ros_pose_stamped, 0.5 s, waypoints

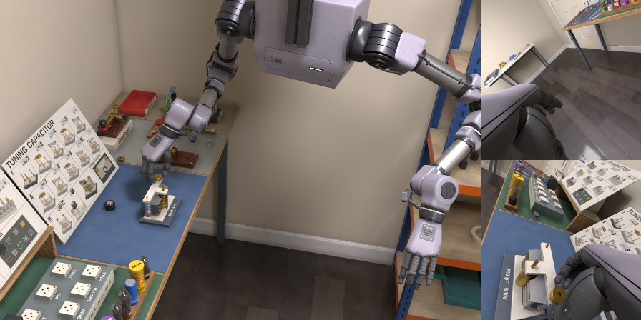R 270 -370 104, 0 0 -100, 93 -38 0, 32, tips 15 23 124, 22 69 125, 5 71 125, -11 41 63, -27 38 57. L 328 449 126, 0 0 -100, -100 0 0, 96, tips 15 12 123, 26 -105 124, 5 -106 125, -16 -106 122, -40 -102 103. Base. Camera 1492 469 1158, -76 -34 -56, -43 90 4
right_pose: {position: {x: 0.2698, y: -0.3703, z: 0.1038}, orientation: {x: -0.829, y: -0.559, z: 0.000, w: 0.001}}
right_gripper: {position: 0.0316}
right_thumb: {thumb_x: 0.0153, thumb_y: 0.0233, thumb_z: 0.1240}
right_index: {index_x: 0.0224, index_y: 0.0690, index_z: 0.1251}
right_middle: {middle_x: 0.0050, middle_y: 0.0708, middle_z: 0.1254}
right_ring: {ring_x: -0.0114, ring_y: 0.0409, ring_z: 0.0635}
right_little: {little_x: -0.0272, little_y: 0.0380, little_z: 0.0571}
left_pose: {position: {x: 0.3283, y: 0.4491, z: 0.1264}, orientation: {x: 0.707, y: -0.707, z: 0.000, w: 0.000}}
left_gripper: {position: 0.0960}
left_thumb: {thumb_x: 0.0150, thumb_y: 0.0120, thumb_z: 0.1231}
left_index: {index_x: 0.0259, index_y: -0.1054, index_z: 0.1244}
left_middle: {middle_x: 0.0050, middle_y: -0.1062, middle_z: 0.1253}
left_ring: {ring_x: -0.0161, ring_y: -0.1063, ring_z: 0.1217}
left_little: {little_x: -0.0397, little_y: -0.1020, little_z: 0.1032}
base: {forward: 0.0000, left: 0.0000, turn_left: 0.000}

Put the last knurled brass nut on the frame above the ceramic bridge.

right_pose: {position: {x: 0.2680, y: -0.3729, z: 0.1140}, orientation: {x: -0.838, y: -0.546, z: 0.000, w: 0.001}}
right_gripper: {position: 0.0297}
right_thumb: {thumb_x: 0.0150, thumb_y: 0.0237, thumb_z: 0.1247}
right_index: {index_x: 0.0223, index_y: 0.0698, index_z: 0.1251}
right_middle: {middle_x: 0.0050, middle_y: 0.0701, middle_z: 0.1256}
right_ring: {ring_x: -0.0115, ring_y: 0.0397, ring_z: 0.0660}
right_little: {little_x: -0.0273, little_y: 0.0375, little_z: 0.0595}
